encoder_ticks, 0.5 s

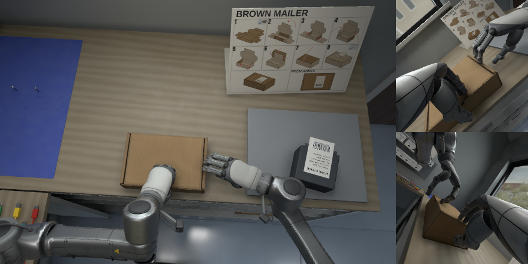R joints 19 42 -42 77 -33 42 68, 587 -152 932, 26 63 -73, 27 68 69, 40, tips 14 22 134, 25 79 135, 6 78 135, -11 79 131. L joints 41 24 -74 113 5 -88 80, 534 -23 949, 6 -1 -100, -99 15 -6, 41, tips 11 -5 134, 23 -61 136, 7 -64 135, -11 -66 131. Torso joints 873. Base. Camera 378 -117 1882, 33 2 -94, 6 -100 0
2260,2524,1569,2919,1669,2527,2825,40,14,22,134,25,79,135,6,78,135,-11,79,131,2509,2325,1206,3336,2103,1051,2960,41,11,-5,134,23,-61,136,7,-64,135,-11,-66,131,873,0,0,2048

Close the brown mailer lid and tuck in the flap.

2256,2551,1568,2962,1660,2485,2863,45,13,16,134,26,88,135,6,73,134,-11,87,132,2517,2330,1220,3364,2116,1020,2952,43,11,-5,134,24,-62,135,7,-65,135,-11,-66,131,872,0,0,2048
